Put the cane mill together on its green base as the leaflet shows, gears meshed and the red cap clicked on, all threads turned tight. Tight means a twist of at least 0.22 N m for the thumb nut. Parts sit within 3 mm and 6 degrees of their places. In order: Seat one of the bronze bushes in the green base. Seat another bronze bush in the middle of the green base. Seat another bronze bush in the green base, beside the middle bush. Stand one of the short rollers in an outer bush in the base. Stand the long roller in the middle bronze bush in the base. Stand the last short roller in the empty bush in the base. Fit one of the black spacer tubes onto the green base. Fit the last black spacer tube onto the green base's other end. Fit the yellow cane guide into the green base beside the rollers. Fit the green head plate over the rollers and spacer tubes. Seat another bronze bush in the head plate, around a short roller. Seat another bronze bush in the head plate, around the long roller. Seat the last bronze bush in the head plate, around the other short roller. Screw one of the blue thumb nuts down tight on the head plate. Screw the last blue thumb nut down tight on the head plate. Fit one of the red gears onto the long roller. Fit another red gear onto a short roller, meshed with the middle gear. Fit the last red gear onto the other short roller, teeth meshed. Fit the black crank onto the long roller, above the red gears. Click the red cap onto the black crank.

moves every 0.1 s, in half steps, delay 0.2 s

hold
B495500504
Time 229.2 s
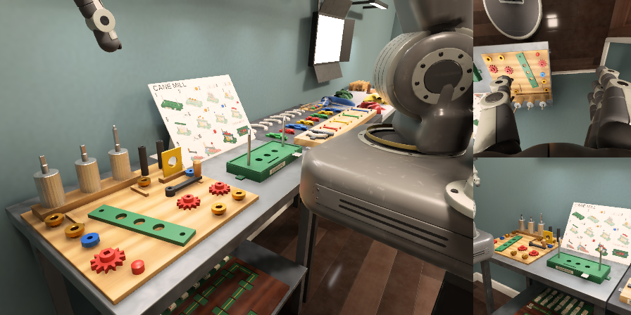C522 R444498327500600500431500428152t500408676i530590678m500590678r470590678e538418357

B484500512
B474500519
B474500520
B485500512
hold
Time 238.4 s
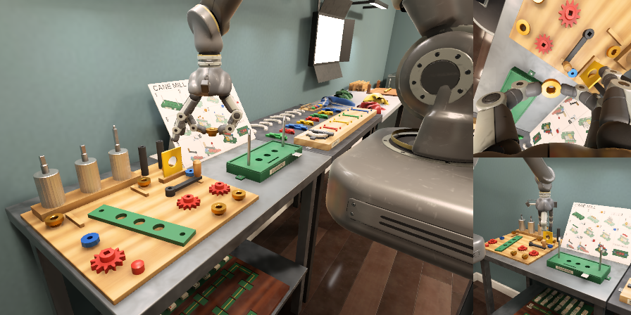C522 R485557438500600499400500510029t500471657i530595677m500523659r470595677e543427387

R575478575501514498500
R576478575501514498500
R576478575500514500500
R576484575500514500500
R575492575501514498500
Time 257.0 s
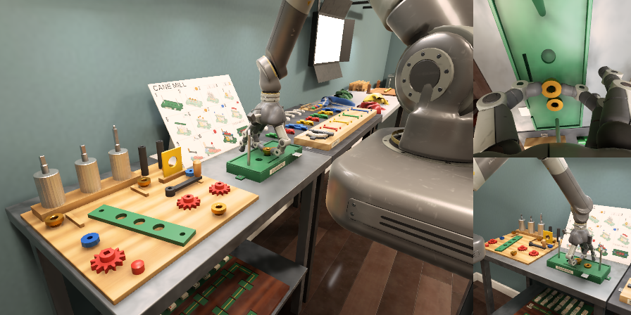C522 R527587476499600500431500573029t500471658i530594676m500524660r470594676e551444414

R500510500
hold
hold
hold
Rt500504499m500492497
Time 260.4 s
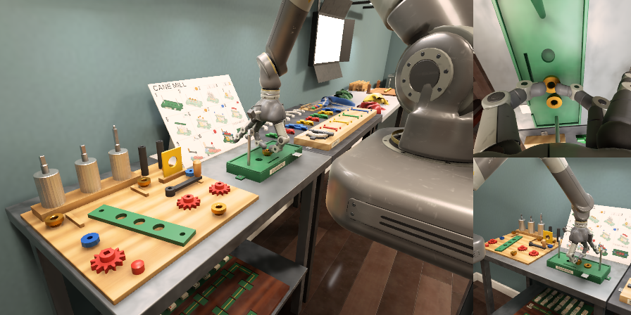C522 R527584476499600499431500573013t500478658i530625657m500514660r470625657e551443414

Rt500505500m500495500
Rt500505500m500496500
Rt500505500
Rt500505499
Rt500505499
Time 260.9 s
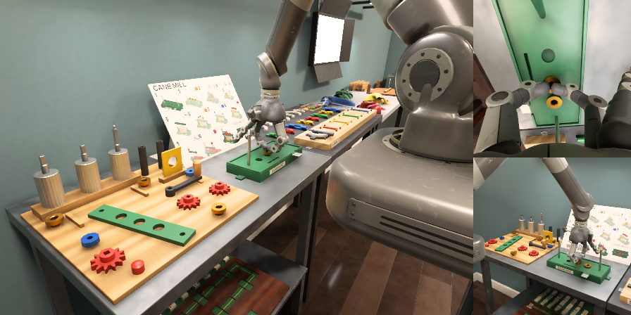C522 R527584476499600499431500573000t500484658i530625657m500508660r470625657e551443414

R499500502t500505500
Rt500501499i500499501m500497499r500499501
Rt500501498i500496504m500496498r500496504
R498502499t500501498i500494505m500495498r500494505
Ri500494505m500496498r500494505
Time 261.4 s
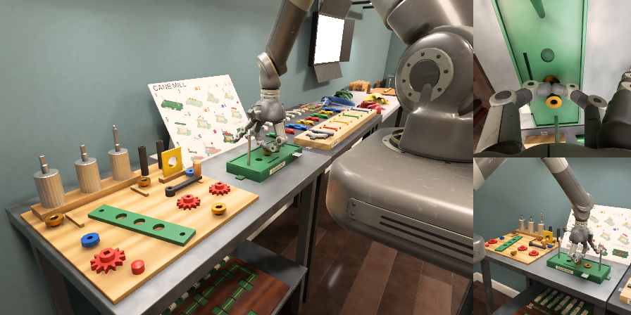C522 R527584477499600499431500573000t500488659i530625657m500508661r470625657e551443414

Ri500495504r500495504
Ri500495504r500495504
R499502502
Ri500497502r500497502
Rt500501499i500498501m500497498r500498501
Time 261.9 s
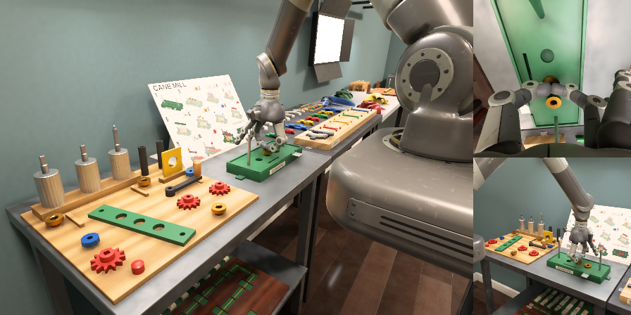C522 R526584476499600499431500573000t500487658i530617664m500507660r470617664e551443414

R498504499t500510494m500485490
R498506499t500517489i500496502m500473480r500496502
R498510499t500522485i500492505m500468473r500492505
R500518500i500492505r500492505
R500526500501500498500i500492505r500492505
R500532500i500492505m500469476r500492505
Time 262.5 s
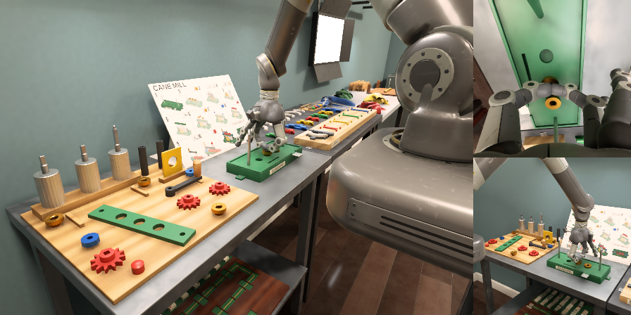C522 R526585477499600499431500573000t500489656i530610668m500505658r470610668e551444414

R502534499501500498500t500519488i500492504r500492504
R505538497i500494503r500494503
R503536497i500496502r500496502
R503534497i500497501r500497501
Rm500469478
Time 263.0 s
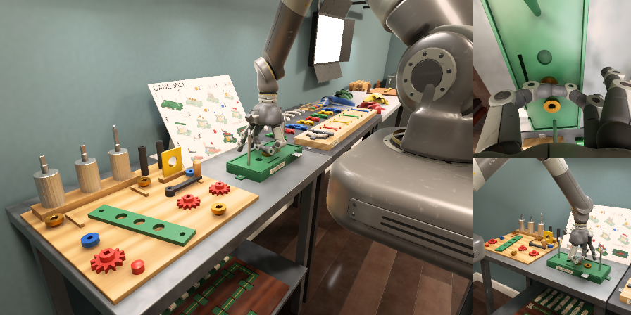C522 R526588477500600500431500573000t500490654i530598675m500505656r470598675e549445415

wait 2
R503522497t500516491i500503499m500474482r500503499
R503508497t500501499i500513493m500494495r500513493
R503480497t500483503i500521488m500519503r500521488
R501446496500502500500t500476505i500525483m500528504r500525483
R500412494502510501500t500478505i500518487r500518487
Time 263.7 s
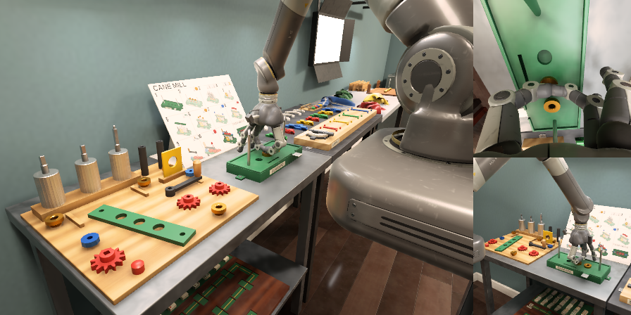C522 R526587477500600500431500573000t500489654i530599674m500505656r470599674e549445415

R496398486500518500500t500486503i500510492r500510492
R489402478498528499500
R486412467498534499500
R480426453498536499500t500499499
R475438441498536499500
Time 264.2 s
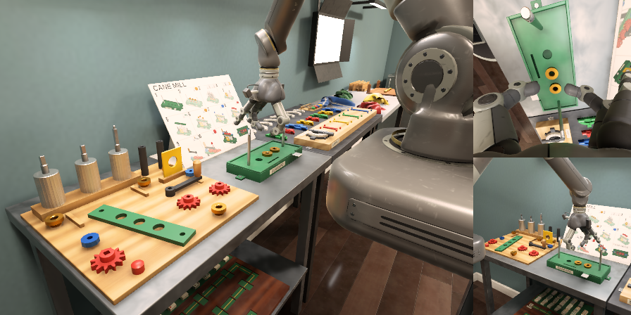C522 R525566474500600500442500581043t500466659i530624658m500532660r470624658e552434402

R470458429498536499500
R468476420499536498500
R467494416499536498500
R464506415500536500500
R465514417500536500500
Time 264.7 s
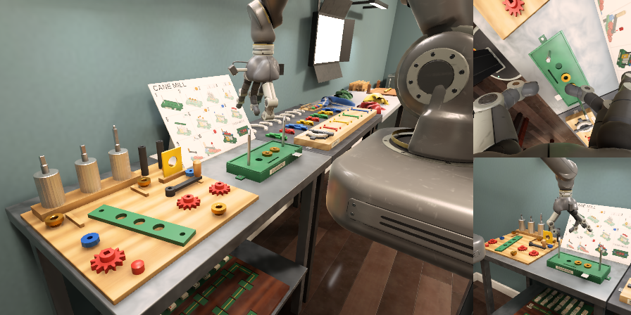C522 R518551457500600500474500596045t500465658i530624657m500533660r470624657e552423385

R465518417498534499500
R465520417498534501500
R465520416499536502500
R467520416500536500500
R467522418498536499500
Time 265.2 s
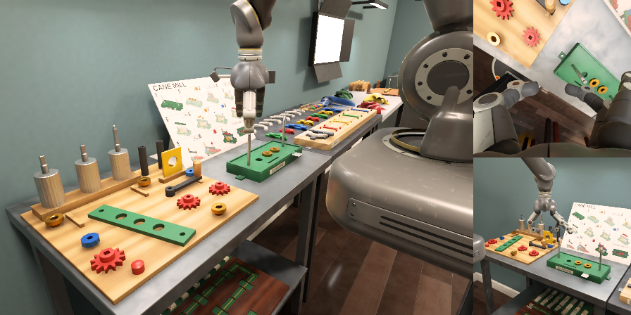C522 R508554434500600500508500600045t500465658i530624657m500533660r470624657e551420373

R466524420498536499500
R466528420500536500500
R468534420499536502500
R470540423499536502500
R471554427500534500500
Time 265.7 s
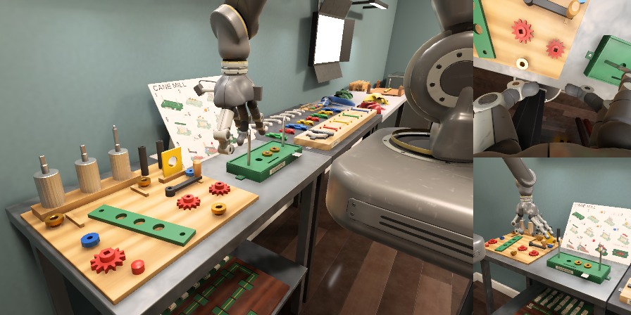C522 R499561411501600500542499591045t500465658i530624657m500533660r470624657e548419366

R473566434500530500500
R481570455499520502500
R490566476499510502500
R496550491
R499532498
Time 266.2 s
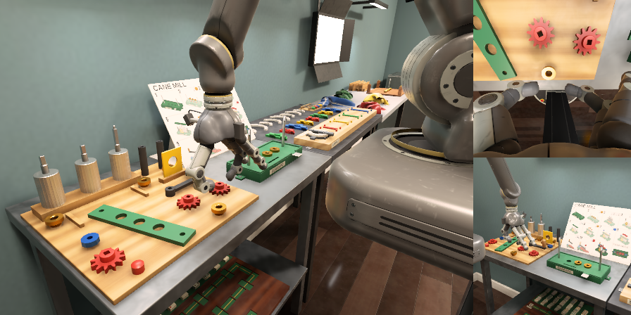C522 R491577392501600500566499575045t500465658i530624657m500533660r470624657e535424364

hold
R502502501
hold
hold
R499506502
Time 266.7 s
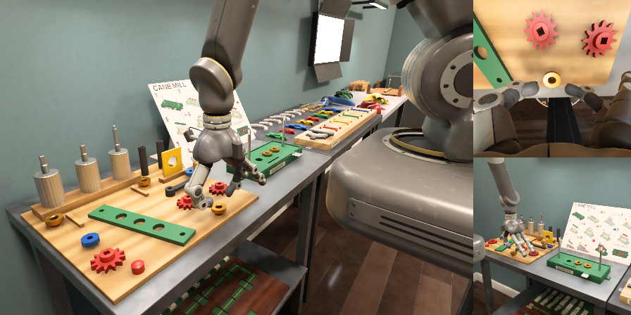C522 R491585391500600500567500574045t500465658i530624657m500533660r470624657e529427366

R499516504
R499524504
R499530502
R500526500
R498518499
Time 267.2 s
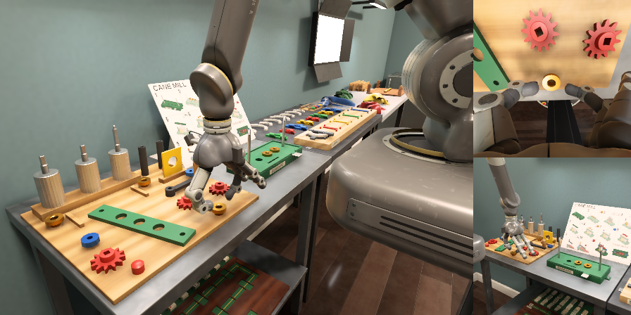C522 R491587392500600500567500574045t500465658i530624657m500533660r470624657e526429368

R500508500
hold
hold
R500500500
Rt500502500m500496500
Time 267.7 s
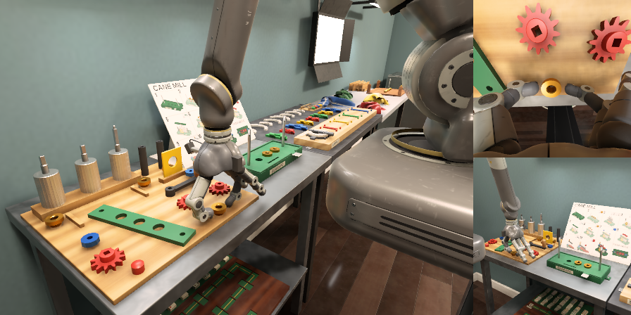C522 R491592392500600500567500574045t500465658i530624657m500533660r470624657e523432370

Rt500503500m500495500
Rm500495500
Rt500506500m500495500
Rm500495500
Rt500505500m500495500
Rt500499500m500498500
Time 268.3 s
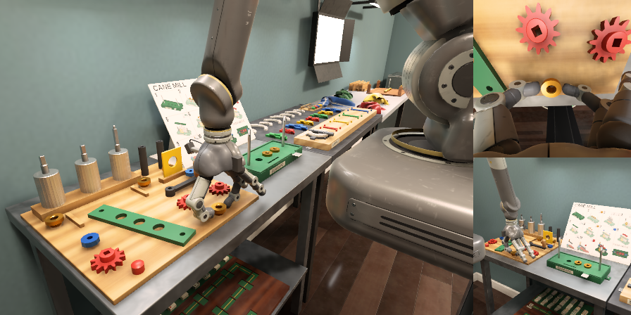C522 R491592392500600500567500574036t500468658i530624657m500528660r470624657e523432370

Rt500502498i500498502m500495497r500498502
Rt500506496i500493506m500489494r500493506
Rt500509495m500485492
R500498500i500492506m500486494r500492506
R500488500t500509497i500492506m500485494r500492506
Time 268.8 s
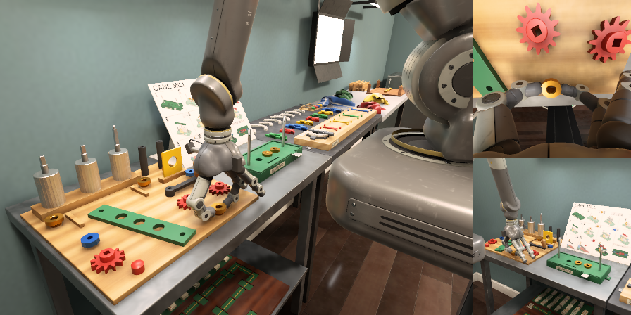C522 R491592392500600500567500574030t500471657i530621661m500524659r470621661e523432370

R500476500i500492506r500492506e521486498
R501454502500502500500i500492505r500492505
R502432507498504499500i500492505r500492505
R506414514498510499500i500492505r500492505
R511404526500518500500i500492505r500492505
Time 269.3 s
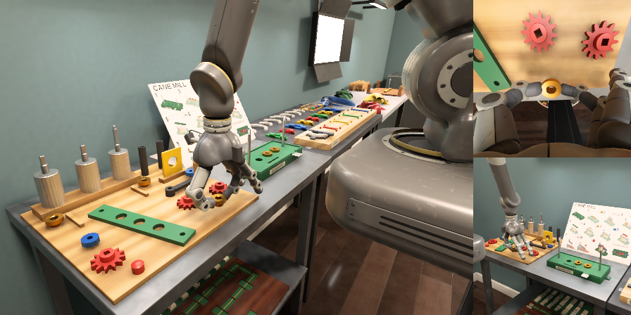C522 R491584392500600500568500574029t500471657i530608669m500523659r470608669e528429369

R515404542500526500500
R520410555501532498500
R526422570499536498500
R530432579499536498500
R534440586500536500500
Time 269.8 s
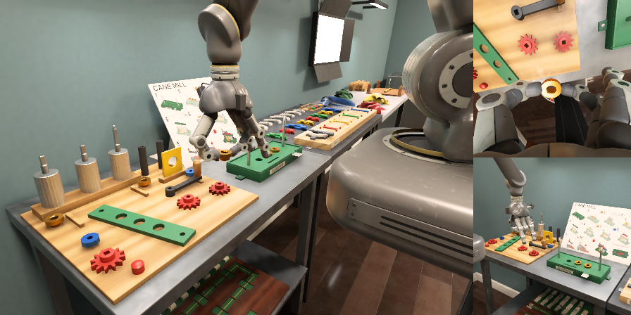C522 R495559403500600500582500557029t500471657i530600675m500523659r470600675e547419361

R535448591500536500500
R536456593501536498500
R536460595501536498500
R538464596501534498500
R540470596500534500500
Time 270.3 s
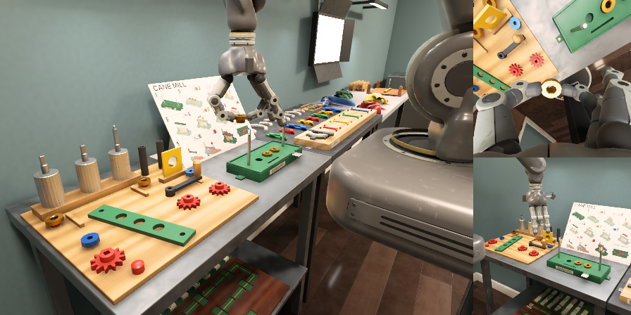C522 R504545425500600500596500528029t500471657i530600675m500523659r470600675e554417364

R539490598500536500500
R538514596502536499500
R531546583502534499500
R525572567502534501500
R519592549502536501500
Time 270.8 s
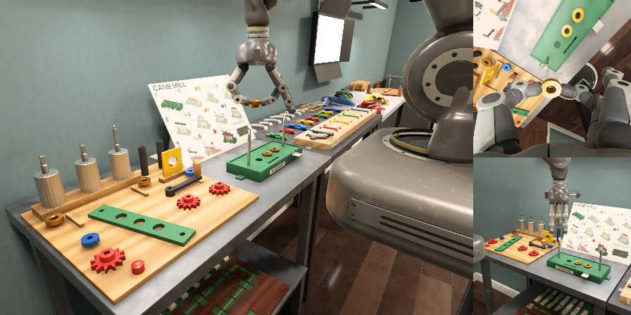C522 R515542454500600499600500491029t500471657i530600675m500523659r470600675e548421374

R514602533502536501500
R509606519502530501500
R505604512502524501500
R503592505502516501500
R500576500502508501500
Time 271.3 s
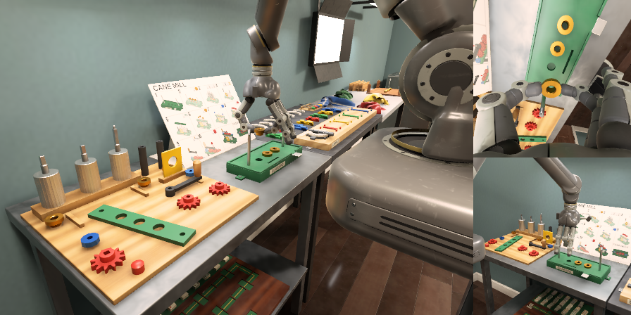C522 R519569465500600499592499460029t500471657i530599675m500523659r470599675e535433391

R499552498
R501532498
R501516498
R501508498
hold
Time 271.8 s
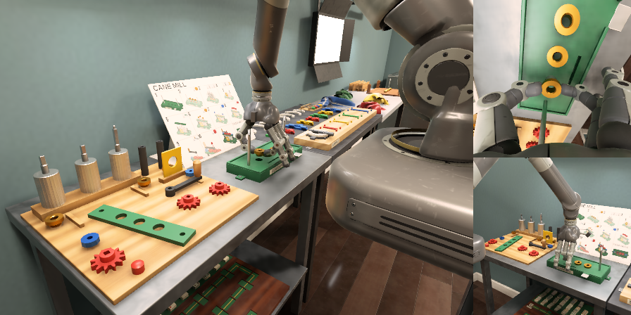C522 R520585465500600499589500455029t500471657i530599675m500523659r470599675e529442399

R498502499
R498502499
hold
hold
hold
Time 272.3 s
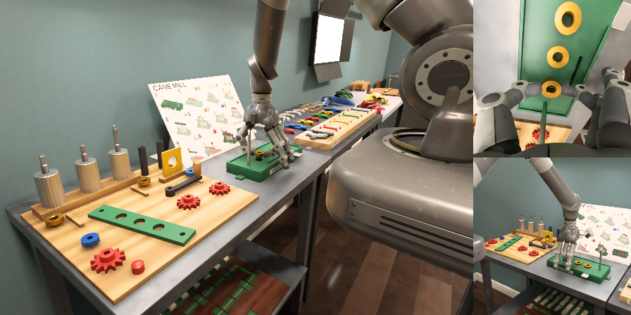C522 R520586465500600500589500455029t500471657i530599675m500523659r470599675e529443400

R500506500502500499500
R500512500
R498512499502500499500
R499510502
R500510500
R501510498
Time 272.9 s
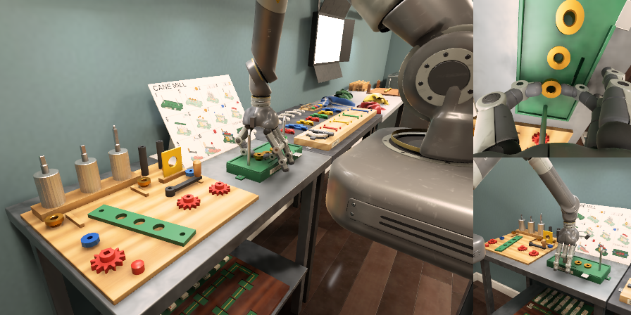C522 R519588465501600501589500455029t500471657i530599675m500523659r470599675e527444400

R501508498
hold
hold
R501506498t500504499m500492498
Rt500500501m500499500
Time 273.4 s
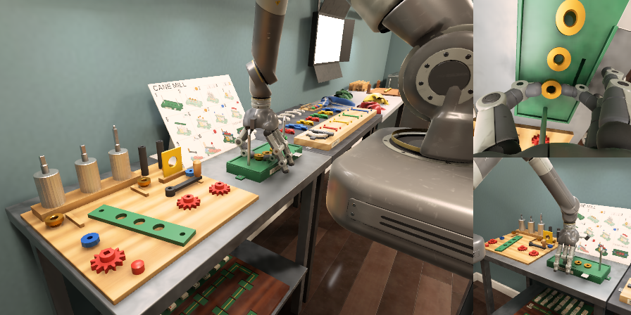C522 R519589466501600502589500455029t500471657i530599675m500523659r470599675e527445401

Rt500498500m500501500
Rt500497500m500502500
Rt500497500m500503500
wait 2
Rt500498500m500502501
R501498498t500498501
R501488498t500497501m500503502
R500478500t500500501i500502499r500502499e508488492
R500474500t500501501i500513492r500513492e510486493
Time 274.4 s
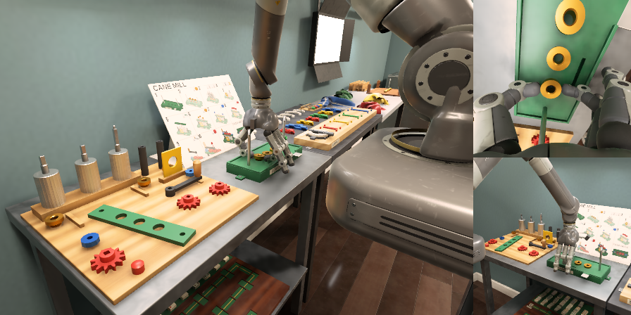C522 R519589465501600501589500455035t500468656i530599675m500526659r470599675e527445401

R500480500i500519488m500501500r500519488
Ri500518488r500518488
Ri500511491m500501500r500511491
Ri500507494r500507494
hold
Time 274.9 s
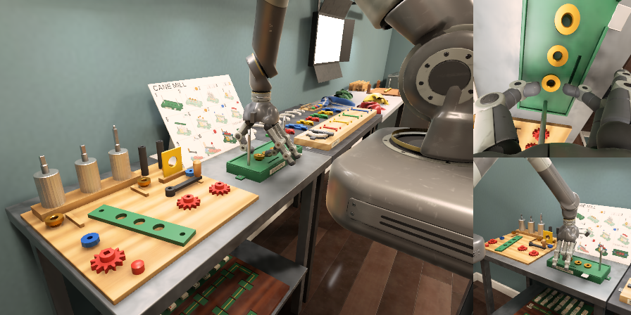C522 R519584465501600501589500455038t500468658i530618663m500529660r470618663e529442399

Rt500506500i500507494m500495500r500507494
hold
Rm500495500
Rt500503500m500495500
Rt500502500m500495500
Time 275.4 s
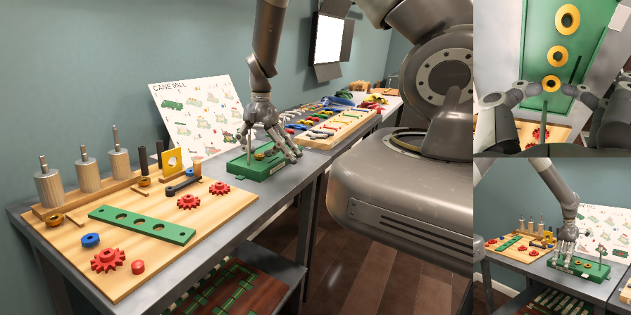C522 R519584465501600501589500455031t500471658i530623658m500526660r470623658e529442399

Rt500502500m500495500
Rt500503500m500495500
Rt500504500m500495500
Rt500504500m500495500
Rt500504500m500495500
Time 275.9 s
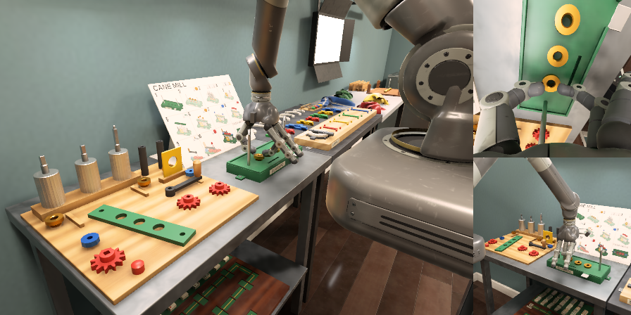C522 R519584465501600501589500455020t500475658i530625657m500518660r470625657e529442399

Rt500504500m500495500
Rt500505500m500495500
Rt500505499m500495500
Rt500505499m500495500
Rt500505499
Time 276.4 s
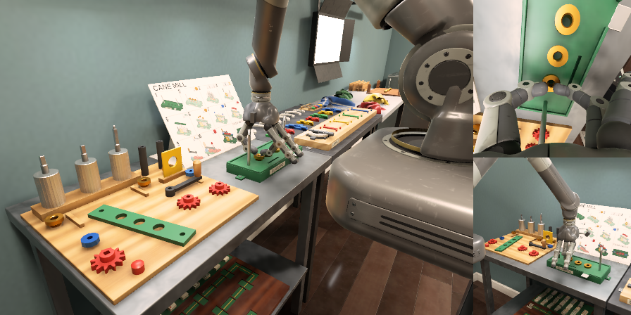C522 R519584465501600501589500455007t500481659i530625657m500511660r470625657e529442399

Rt500504500
Rt500504500
Rt500505500
Rt500505500
R502500501t500501499i500498502m500496498r500498502
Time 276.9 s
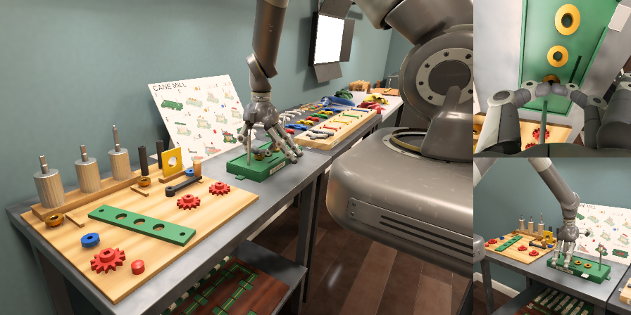C522 R519584465501600501589500455000t500486658i530625657m500508660r470625657e529442399

Rt500501498i500496504r500496504
Ri500494505r500494505
Ri500495504r500495504
R501502498i500496503r500496503
Ri500495504r500495504
